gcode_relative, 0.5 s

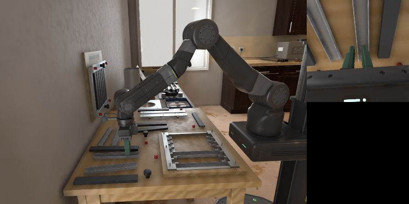R 691 99 37, 0 0 -100, 0 -100 0, 13. Base. Camera 591 824 464, -2 -96 -29, -100 3 -3

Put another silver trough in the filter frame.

G91 G1 X-1.5 Y0.5 Z-19.5 A0.0 B0.1 C-2.0 S13.5
